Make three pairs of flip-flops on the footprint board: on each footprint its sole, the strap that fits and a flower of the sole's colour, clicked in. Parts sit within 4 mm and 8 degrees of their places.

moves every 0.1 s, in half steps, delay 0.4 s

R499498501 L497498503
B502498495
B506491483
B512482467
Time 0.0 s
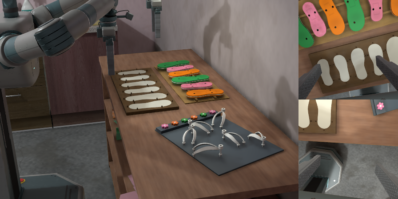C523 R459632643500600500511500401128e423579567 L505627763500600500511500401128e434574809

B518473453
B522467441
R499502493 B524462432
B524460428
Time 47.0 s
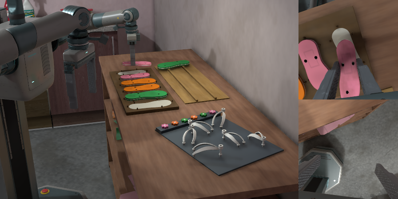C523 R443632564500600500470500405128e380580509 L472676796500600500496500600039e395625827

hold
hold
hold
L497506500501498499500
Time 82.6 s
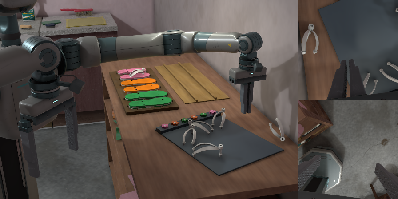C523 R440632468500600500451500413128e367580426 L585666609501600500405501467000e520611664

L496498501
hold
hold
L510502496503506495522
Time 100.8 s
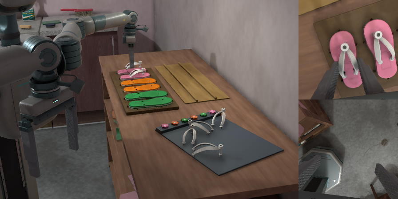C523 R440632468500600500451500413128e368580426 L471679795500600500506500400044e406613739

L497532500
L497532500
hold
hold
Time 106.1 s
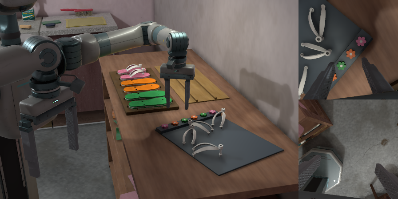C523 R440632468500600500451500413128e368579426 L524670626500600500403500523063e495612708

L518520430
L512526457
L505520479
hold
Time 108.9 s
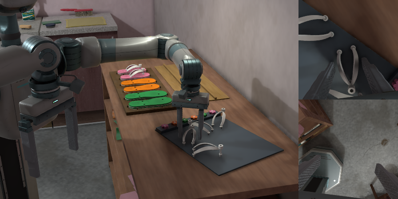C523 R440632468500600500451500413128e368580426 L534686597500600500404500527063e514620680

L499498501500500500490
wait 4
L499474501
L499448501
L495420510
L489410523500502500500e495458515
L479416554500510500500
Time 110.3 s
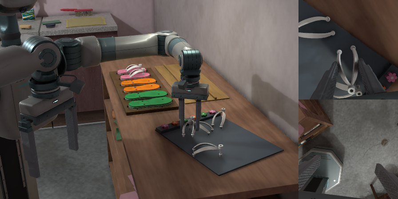C523 R440632467500600500451500413128e368580426 L533676598500600500404500527046e514615681

L453494633501532501500
L453498633501532501500
L453498633501532501500
L453498633500532500500
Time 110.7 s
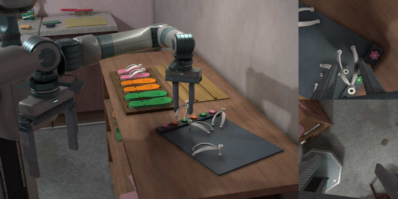C523 R440632468500600500451500413128e368580426 L528667614501600499408501539046e505611696

L453498633500530500500
L453498633501530499500
L453498633503532500500
L453498633503532500500
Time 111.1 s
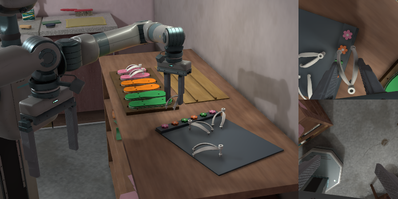C523 R440632468500600500451500413128e368580426 L521666634500600500416500554046e487611714

L453498633501532501500e368500553
L453498633500532500500e366508545
L454498632500532500500
L453498633501532499500
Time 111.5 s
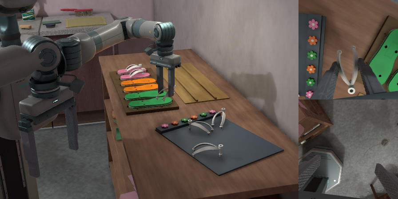C523 R440632468500600500451500413128e368580426 L512666659500600500428501570046e465610729

L453498633503532500500
L453498633503532500500
L454498632501532501500e389482508
L454498632500532500500e395482503
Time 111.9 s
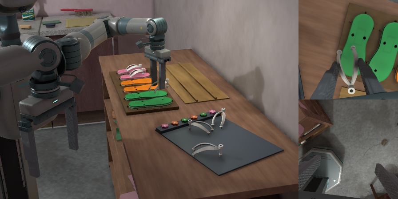C523 R440632468500600500451500413128e368580426 L504666682500600499443501582046e441611737

L454496635501532499500
L453498633501532499500
L453500633501532499500
L454506629503532500500e441506494
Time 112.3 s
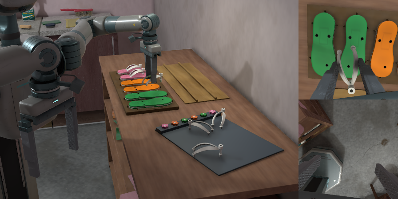C523 R440632468500600500451500413128e368580426 L497666704500600500459500591046e421610740

L456516625503530500500e452514494
L463530606503524500500
L470544583500518500500
L480550553
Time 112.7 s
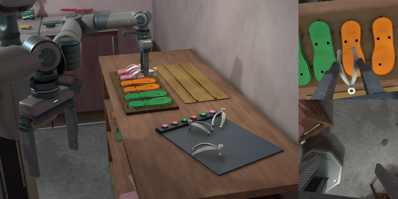C523 R440632468500600500451500413128e368580426 L489666727500600499477501597046e405608739

L488546529
L494528511
L497512503
L497502500501500499500
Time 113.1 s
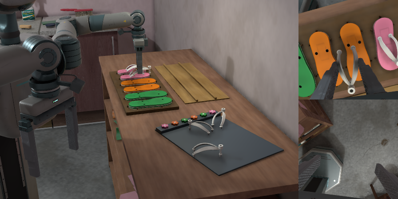C523 R440632468500600500451500413128e368579426 L482671745500600499491501600046e398611738

hold
hold
hold
L499498499
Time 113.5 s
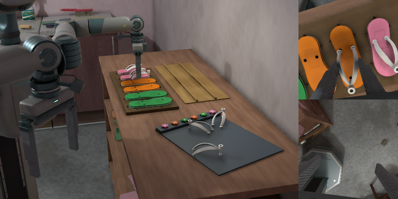C523 R441632468500600500451500413128e368579426 L481677749500600499493500600046e397612738

hold
L499498496
hold
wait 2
L497508500
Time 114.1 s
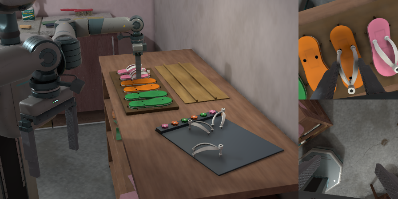C523 R440632468500600500451500413128e368579426 L481677749500600500493500600046e397612738

L500518500
L500524500
L500524500
L497524500
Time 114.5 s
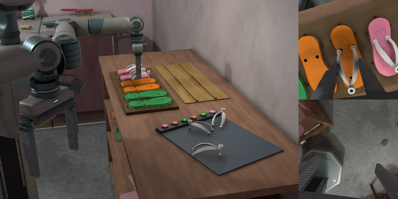C523 R440632468500600500451500413128e368579426 L481677749500600500493500600046e397612738

L499526499
L499526499
L497532500
L497534500e496518498
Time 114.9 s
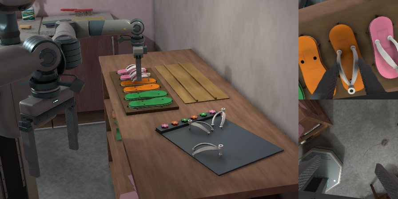C523 R440632468500600500451500413128e368579426 L482681749500600500493500600046e397613738

hold
hold
hold
hold
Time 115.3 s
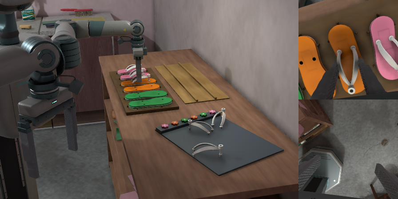C523 R440632467500600500451500413128e368579426 L482682749500600501493499600046e398614738

hold
L497514500
L497502500497500500515
L497500500
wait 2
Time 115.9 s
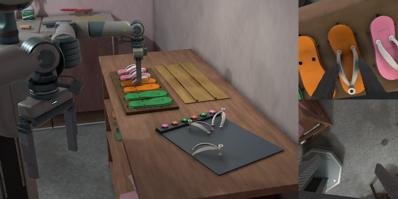C523 R440632467500600500451500413128e368579426 L482683749500600501493499600046e398614738

hold
hold
L499496499
hold
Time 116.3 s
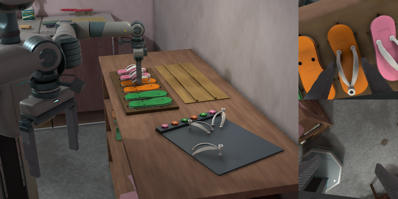C523 R441632468500600500451500413128e368579426 L482683749500600500493500600061e398614738

hold
L497498500
hold
hold
hold
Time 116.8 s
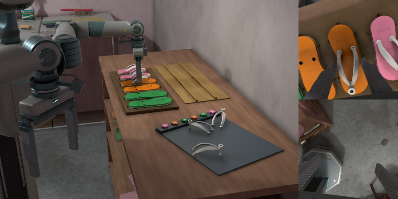C523 R440632468500600500451500413128e368579426 L482683749500600500493500600061e397614738

hold
L496498501
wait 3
L499478499
L500456497e504488502
L505440488e504482502
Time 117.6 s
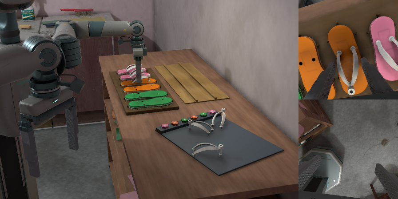C523 R440632468500600500451500413128e368579426 L481683749500600500493500600061e397614738

L510438472500502500500e514486504
L524448443500504500500
L539462414500508500500
L549478392500510500500
L555486381500512500500e570494507
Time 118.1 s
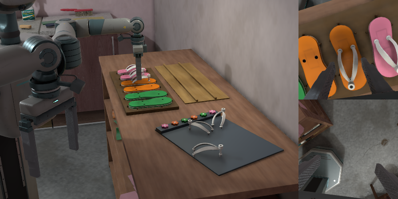C523 R440632468500600500451500413128e368579426 L482678748500600500493500600061e397612738

L555494376500512500500e580502506
L557496374500514500500e585502505
L555498376499514499500e592502501
L557498377497514500500e598500498
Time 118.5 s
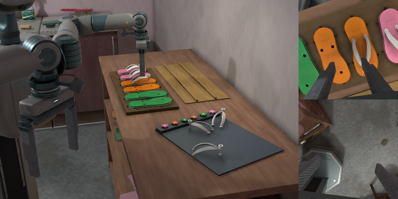C523 R440632468500600500451500413128e368579426 L488670736500600500497500600061e403609739

L557498377497512500500e608500492
L558498376500512500500e615500488
L557498374500512500500e619502483
L557498374499514499500e626504473
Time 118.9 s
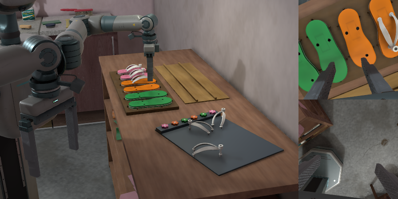C523 R441632468500600500451500413128e368579426 L497670718500600501504499600061e417609740

L555498376497514500500
L557498377499514499500
L557498377499514499500
L557498374500514500500
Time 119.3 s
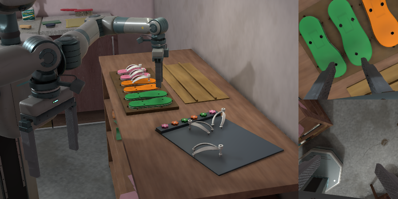C523 R440632468500600500451500413128e368579426 L508670695500600501512499599061e436609738

L555498376500512500500
L555498376500512500500
L557498377499512499500
L557498377499514499500
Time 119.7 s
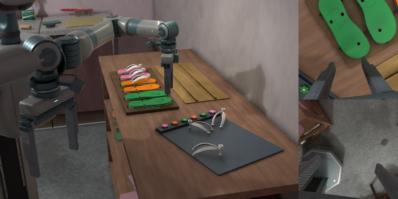C523 R440632468500600500451500413128e368579426 L518670674500600500520500598061e457609732

L557498377499514499500
L555498376499514499500
L555500378499512499500e598504399
L553502383499512499500e589500402
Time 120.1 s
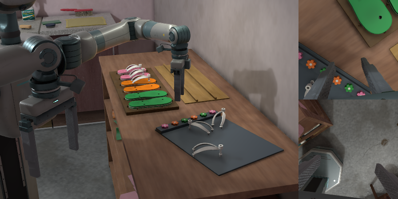C523 R441632468500600500451500413128e368579426 L528670653500600501527499596061e479610721

L547506396499510499500
L539512414
L526520439499504499500
L516526464
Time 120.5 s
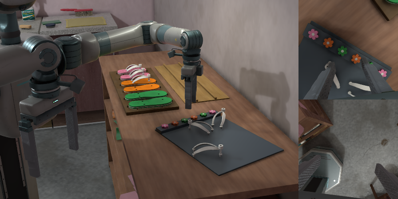C523 R440632468500600500451500413128e368579426 L539670632499600500535500594061e497611705

L507520483
hold
hold
hold
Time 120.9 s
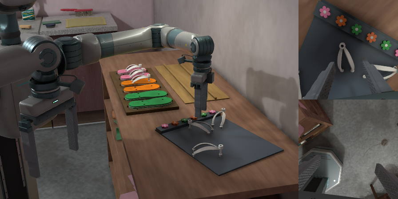C523 R440632467500600500451500413128e368579426 L546672617500600500539500592061e507612692

L497514500
L497530500
L497546500
L500548500
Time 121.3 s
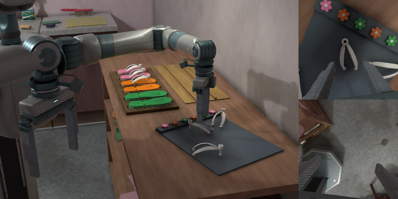C523 R440632468500600500451500413128e368579426 L547675615500600500539500592061e508613690

L500544500
L499536501
L497522500
hold
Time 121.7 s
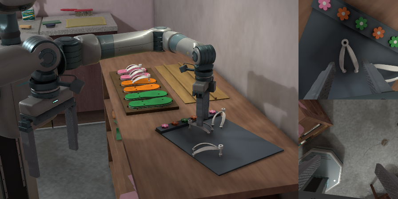C523 R440632468500600500451500413128e368579426 L547679614500600500539500592061e508614690

hold
L499498501500500500460
L499498501500500500460
L499498501500500500460
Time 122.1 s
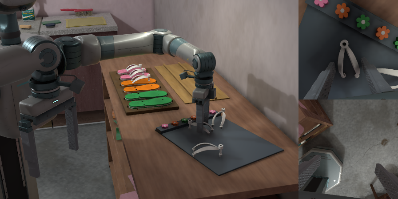C523 R440632468500600500451500413128e368579426 L547686614500600500539500592061e508617690

L497498500500500500490
L497498500500500500490
L497498500500500500490
hold
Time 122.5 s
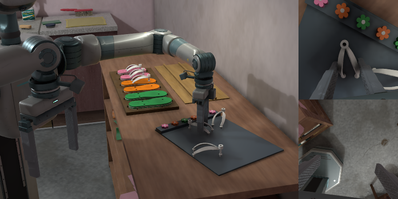C523 R440632468500600500451500413128e368579426 L547686615500600500539500592046e508617690

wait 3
L500472500
L499446501
L494418511500504500500
L484410525500510500500
L470416554500528500500
L454432581500548500500
L442454606500564500500
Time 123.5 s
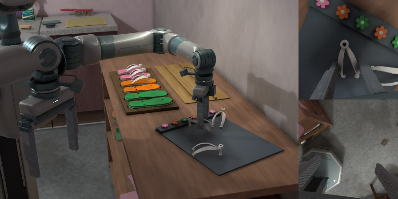C523 R440632468500600500451500413128e368579426 L547681615500600500540500592046e508616690

L435474620501572501500
L432488625501576501500
L431496626501576501500
L431498626501578501500
